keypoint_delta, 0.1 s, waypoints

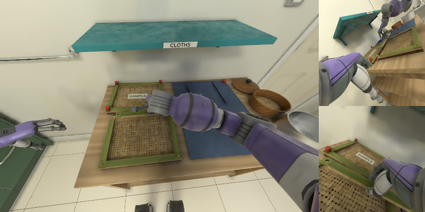R -52 435 330, -16 99 3, -11 -5 99, 21, tips 15 27 124, 24 63 125, 7 63 125, -10 43 56. L -453 428 187, 23 94 25, -65 34 -68, 92, tips 15 7 125, 21 -100 126, 4 -100 125, -12 -101 122. Base. Head -5 50. Camera 516, 0 77 64, 100 0 0

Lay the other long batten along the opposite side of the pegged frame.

R455517519498499515501500487t501516496i499492497m499490496r500499500 L500500500503498502497501496t500500500i500500500m500499500r500500500 B500500500 E504499
